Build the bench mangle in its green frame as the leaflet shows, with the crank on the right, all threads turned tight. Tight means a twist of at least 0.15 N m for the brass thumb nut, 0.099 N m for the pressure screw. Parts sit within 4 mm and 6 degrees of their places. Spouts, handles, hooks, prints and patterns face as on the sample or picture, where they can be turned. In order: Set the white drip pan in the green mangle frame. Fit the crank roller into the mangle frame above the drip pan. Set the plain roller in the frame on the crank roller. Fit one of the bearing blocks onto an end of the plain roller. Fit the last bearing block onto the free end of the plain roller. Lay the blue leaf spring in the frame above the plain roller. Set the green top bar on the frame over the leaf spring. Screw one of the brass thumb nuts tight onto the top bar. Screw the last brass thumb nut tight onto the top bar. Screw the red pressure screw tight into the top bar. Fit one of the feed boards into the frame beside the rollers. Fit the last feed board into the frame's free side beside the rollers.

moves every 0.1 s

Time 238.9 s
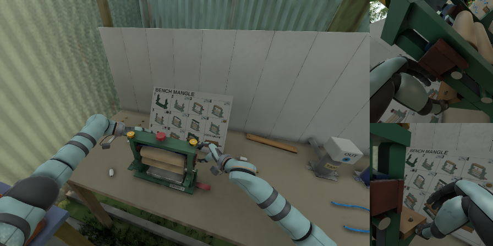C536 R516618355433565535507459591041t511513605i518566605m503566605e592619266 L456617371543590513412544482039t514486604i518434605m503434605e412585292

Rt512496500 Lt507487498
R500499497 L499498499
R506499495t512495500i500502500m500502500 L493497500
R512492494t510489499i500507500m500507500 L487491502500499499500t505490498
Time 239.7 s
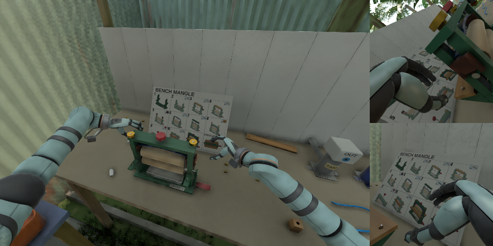C536 R532608355434567534508462592065t517499604i518577605m503577605e604611265 L444604372546587516416549477035t516481604i518434605m503434605e406581291

R548476516496501497500t494503500 L470458484502490493500t496508501e460499475
R549478520495503496500t497502500 L469456479501489493500e459497471
R548480523494504495500 L471454477501489492500t499502500
R548484527493506493500 L473453478502488492500
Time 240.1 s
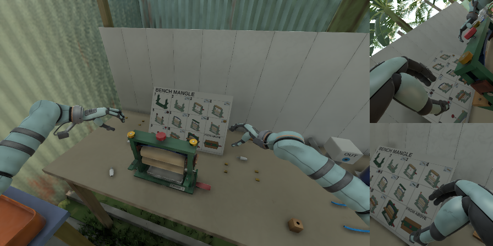C536 R554600365440574530510469595063t513501604i518577605m503577605e618592269 L431584364551582527427558465041t513487605i518434605m503434605e389581278

R547486530492508492500 L474453480502488492500
R546489530490510491500 L474453481502488492500
R547493529489511489500 L474452482501487493500
R545497525489511489500 L474454483501488493500
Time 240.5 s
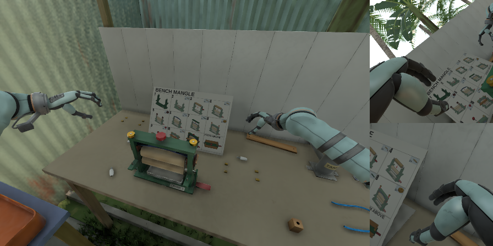C536 R575597379455586526521482596063t513501604i518577605m503577605e620578276 L419563357553575539441566453041t513487604i518434605m503434605e377576266

R542499521490511489500 L474456484501490493500
R537501517492510491500 L477461486501491495500
R532501514495507493500 L481468489501493497500e491483486
R524501510497505495500 L486476491501496497500
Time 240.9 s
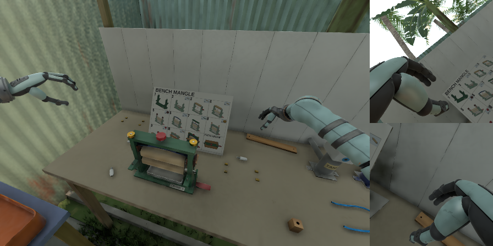C536 R591597386468592521531489595063t513501604i518577605m503577605e616573283 L410548352553571547452570447041t513487604i518434605m503434605e371568257

R516501506498503496500 L491483493500497498500
R508501503 L495491496
R503499500500501499500 L498496498
hold
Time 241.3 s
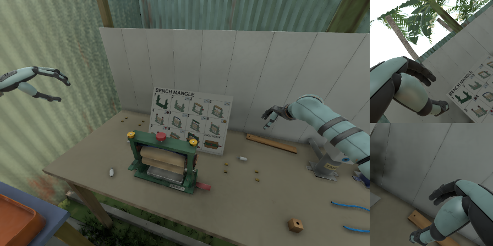C536 R595598387471594520533490594063t513501604i518577605m503577605e615572284 L408545351553571547454570446041t513487604i518434605m503434605e370566255

hold
hold
R500502499e498504503 L501502499e502507504
R500509500499500500500e498512504 L501509500e503518507
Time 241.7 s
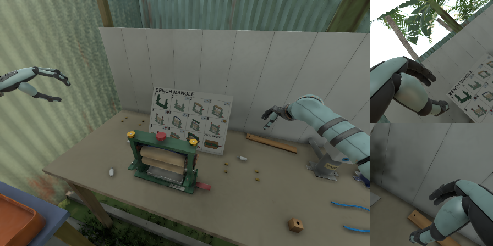C536 R595598387471594520533490594063t513501604i518577605m503577605e615573284 L408545351553571547454570446041t513487604i518434605m503434605e371567256

R499517500e500520504 L500516501e503527509
R499522500e502525503 L500522501e502532509
R500525500e502527502 L500526501e501534507
R500524499e502525503 L500524499e501531506
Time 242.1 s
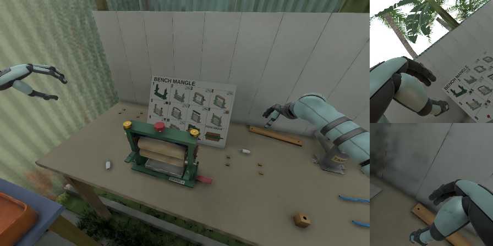C538 R595600382471594519533491594063t513501604i518577605m503577605e616572280 L408547346553571547454570446041t513487604i518434605m503434605e372569253

R500518498e502521503 L500518498500500500500e500525506
R501515498e502520503 L501516498e500523506
R501515499e502519504 L501515498e499522506
R500516499e503519504 L500516499e499522505
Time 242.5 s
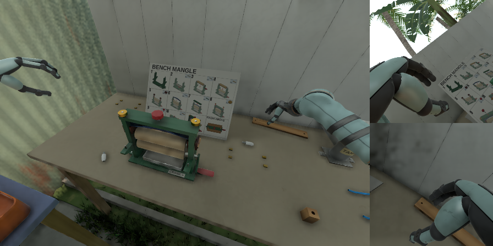C540 R596598377471594519533491594063t513501604i518577605m503577605e618571275 L409545341552571547454570446041t513487604i518434605m503434605e371570250

R500517499e503519503 L500517499e499523505
R500515499e503518503 L500515498e499523505
R500514498e503518503 L500515498e498522505
R500514498e504518503 L501515497e498523505
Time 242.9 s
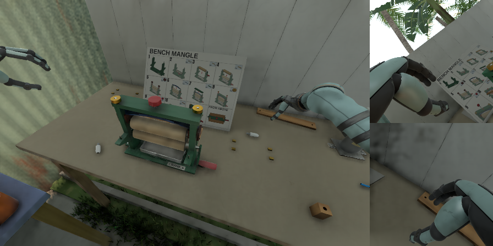C543 R596596372471594519533491594063t513501604i518577605m503577605e621570270 L409543336552571547454570446041t513487604i518434605m503434605e371571246

R500510498e505517503 L500510496e498521506
Re504510503 L500503497e498514506
R500497498501500500500 L501498497501500500500
hold
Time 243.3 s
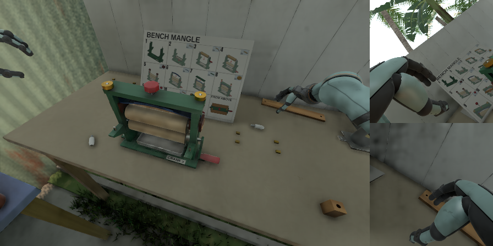C545 R596589366471594520533490594063t513501604i518577605m503577605e624565264 L410536330552571548454571446041t513487604i518434605m503434605e370568241

L500498497
hold
hold
R505502503499500500500
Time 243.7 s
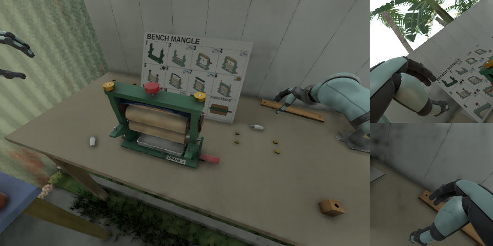C545 R597590367471594520533490594063t513501604i518577605m503577605e624565265 L410537330552570548454571446041t513487604i518434605m503434605e370568242

R511504506498500500500
R517505510497501500500
R522506513495503499500
R527503516492505497500
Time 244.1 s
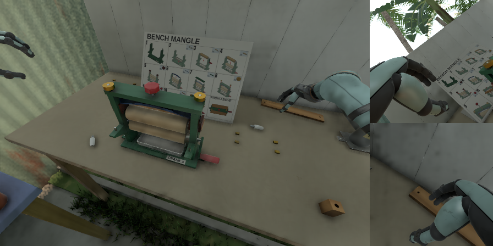C545 R605593372472595514536496593063t513501604i518577605m503577605e621566270 L410537330552570548454571446041t513487604i518434605m503434605e370568242

R532500517491506495500
R536500515492506494500
R538503514495506493500
R534507511498505493500
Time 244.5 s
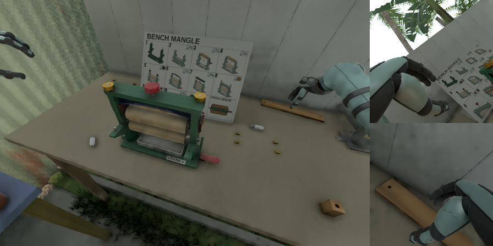C545 R621594379481598506543503590063t513501604i518577605m503577605e612563281 L410537330552570548454571446041t513487604i518434605m503434605e370568242

R526509508499503494500
R517508505500502495500
R509506502500502496500
R505503500
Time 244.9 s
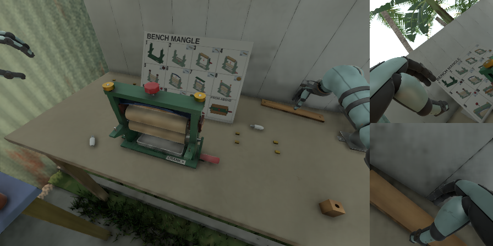C545 R628598381487599506546501589063t513501604i518577605m503577605e607562285 L410537330552571548454571446041t513487604i518434605m503434605e370568242

hold
hold
hold
hold
R499503498
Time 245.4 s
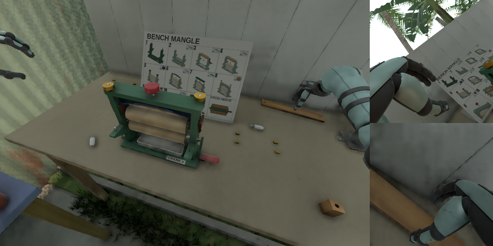C545 R628598381487599506546501589063t513501604i518577605m503577605e607562286 L410537330552570548454571446041t513487604i518434605m503434605e370568242

R498508498501500500500
R498512499
R499514499
R499512499
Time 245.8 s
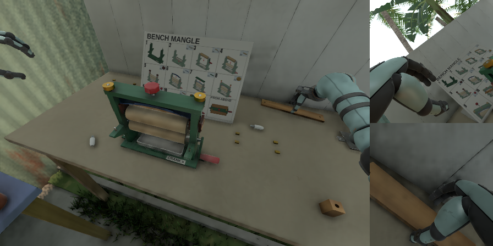C545 R628604381487599506546500589063t513501604i518577605m503577605e606565285 L410537330552570548454571446041t513487604i518434605m503434605e370568242

R499508498
R499504498
R499500498500499499500
hold
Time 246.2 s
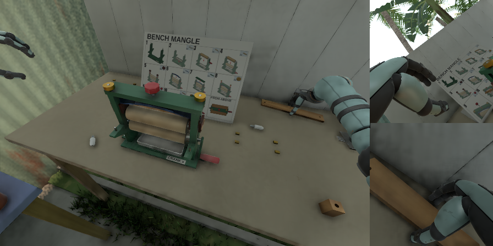C545 R628606382488599507546500589063t513501604i518577605m503577605e606566286 L410537330552570548454571446041t513487604i518434605m503434605e370568242

R500500498500500500500t500503500i500497500m500497500
Rt500509500i500491500m500491500
Rt500513500i500488500m500488500
Rt500507500i500497500m500491500
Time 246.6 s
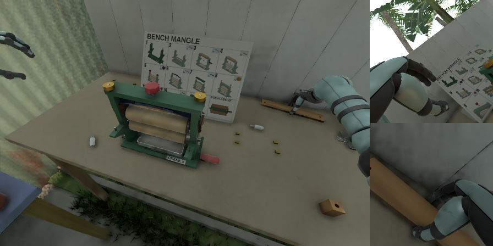C545 R628606382488599507546499589047t513510605i518568605m503570605e607566285 L410537330553570548454571446041t513487604i518434605m503434605e370568242

Rt500505500i500497500m500498500
Rt501511499i500493499m500499500
Rt501518497i499488498m500496499
Rt501518497
Rt501519496i499486498m500492499
R499499498
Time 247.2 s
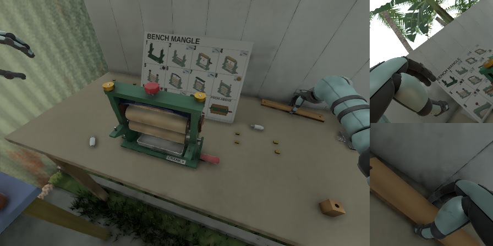C545 R628606381488599507546499589044t513513604i517568605m503569604e607566285 L410537330553570548454571446041t513487604i518434605m503434605e370568242

Rt501518497
hold
hold
R500492498 L500492499
R499484498 L500484499
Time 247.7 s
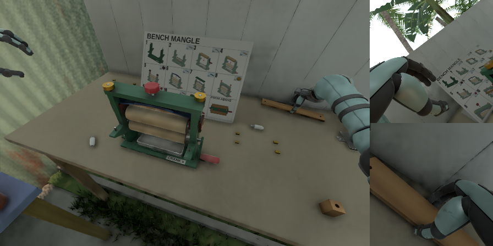C545 R627604381488599506546500589043t512512604i517567605m503568605e607566285 L410535330552571548454571446041t513487604i518434605m503434605e370568242

R497473496 L500477499
R494465493499500501500 L499473499
R488459487497500501500 L499476499
R481456482496500501500 L500483499
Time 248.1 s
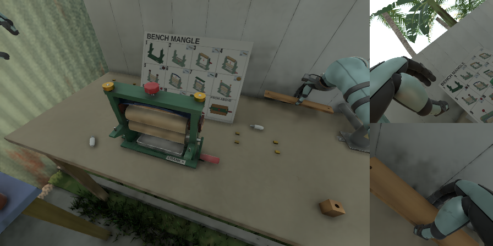C545 R623589378487599504546502589043t512512604i517567605m503568605e610561283 L409525331552571548454570446041t513487604i518434605m503434605e370560245

R474458477496500501500 L500491498
R469463473496500501500e512485489 L500496498
R465467471496500501500
R463470470495500501500
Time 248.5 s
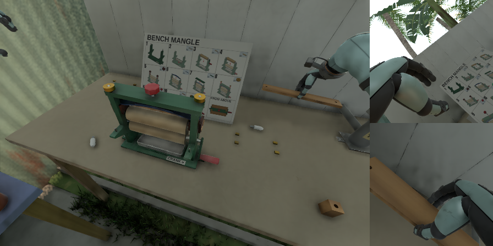C545 R609574367487599499546507588043t512512604i517567605m503568605e616555277 L409524331552571548454571446041t513487604i518434605m503434605e370559246

R462472472496500502500
R461471475497499502500
R460472478499498501500
R461474481503497500500
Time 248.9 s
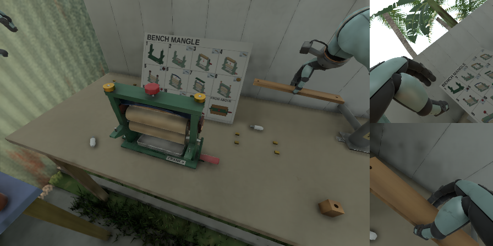C545 R592563357486599497545509589043t512512604i517567605m503568605e618549275 L409524331552571548454571446041t513487604i518434605m503434605e370559246

R466483486506497499500
R473492490507497500500
R481498494505497500500
R488500497503498500500
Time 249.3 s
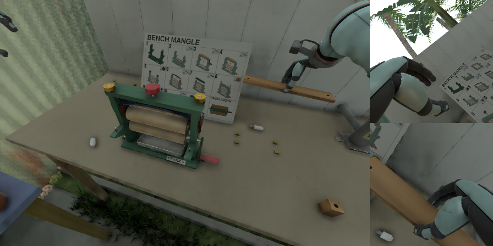C545 R582560353488599505541500591043t512512604i517567605m503568605e618547274 L409524331552570548454571446041t513487604i518434605m503434605e370559246

R494501499502499501500
hold
hold
hold
R501496498 L501497498
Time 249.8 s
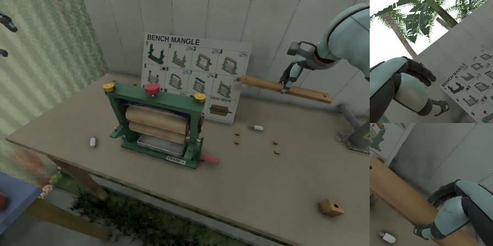C545 R581561354487599506540500591043t512512604i517567605m503568605e618548274 L409524331553570548454571446041t513487604i518434605m503434605e370559246

R501491498e498491500 L501491498e503496503
R500484498e498482498 L500484497501500500500e504490503
R500478497501500500500e497477497 L500479496e504484501
R500475496e496477497 L500476496e505480502
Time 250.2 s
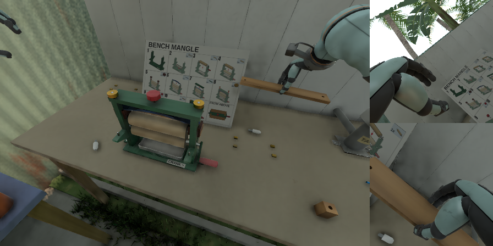C544 R580560355487599506541500591043t512512604i517567605m503568605e618545275 L409524333553570548454571447041t513487604i518434605m503434605e371559248

R501473498e495475498 L501473497e506477503
R501476499e495476499 L501476499e506477502
R500479499e495478498 L500479500e505479501
R500480499e495479499 L500479500e505480501
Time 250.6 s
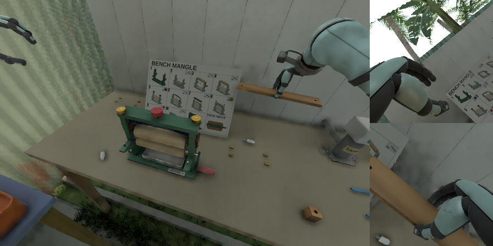C540 R580561363487599507540499591043t512512604i517567605m503568605e616547281 L409525340553570548454571447041t513487604i518434605m503434605e373562256

R500481499e495481499 L500481499e505481501
R500478499501500500500e495479499 L500479499e505479501
R500479499e495479499 L500479499e505479500
R501480499e495480499 L501480499e505480500
